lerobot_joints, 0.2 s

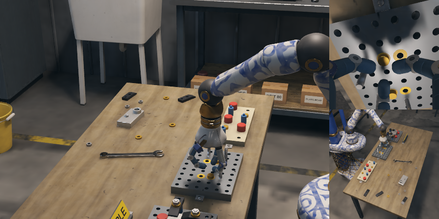R joints -28 30 -50 110 28 54 23, 476 -82 58, 0 0 -100, 53 -85 0, 27, tips 0 -21 132, 18 10 132, -19 11 132. Torso joints 453. Base. Camera 597 1322 944, 1 -90 -44, -100 0 -2
{"j1.pos": -28.3, "j2.pos": 29.5, "j3.pos": -50.0, "j4.pos": 109.5, "j5.pos": 27.9, "j6.pos": 54.1, "j7.pos": 23.1, "grip.pos": 19, "thumb_x.pos": 0.0, "thumb_y.pos": -21.4, "thumb_z.pos": 132.3, "index_x.pos": 18.1, "index_y.pos": 10.4, "index_z.pos": 132.3, "middle_x.pos": -18.8, "middle_y.pos": 10.6, "middle_z.pos": 132.3, "t1.pos": 453.0, "forward.pos": 0.0, "left.pos": 0.0, "turn_left.pos": 0.0}

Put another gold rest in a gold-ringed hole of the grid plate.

{"j1.pos": -29.5, "j2.pos": 26.6, "j3.pos": -52.1, "j4.pos": 107.1, "j5.pos": 24.5, "j6.pos": 58.6, "j7.pos": 25.2, "grip.pos": 20, "thumb_x.pos": 0.0, "thumb_y.pos": -22.4, "thumb_z.pos": 132.3, "index_x.pos": 19.1, "index_y.pos": 11.4, "index_z.pos": 132.3, "middle_x.pos": -19.7, "middle_y.pos": 11.5, "middle_z.pos": 132.3, "t1.pos": 452.9, "forward.pos": 0.0, "left.pos": 0.0, "turn_left.pos": 0.0}
